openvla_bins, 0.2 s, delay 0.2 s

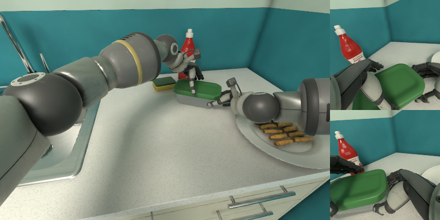R 182 -36 555, -59 14 80, 68 -44 58, 54, tips 13 6 104, 17 76 105, 3 69 105, -10 66 102, -23 68 92. L 123 -91 561, 43 79 44, -37 60 -71, 81, tips 12 21 98, 18 -96 101, 4 -100 100, -11 -100 96, -24 -97 79. Camera 1252, 0 -79 -61

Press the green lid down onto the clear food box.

128 128 128 128 128 128 187 128 127 128 128 129 128 128 130 128 128 130 128 128 130 128 128 130 131 130 122 130 255 129 129 128 128 128 128 128 128 128 128 128 128 128 128 128
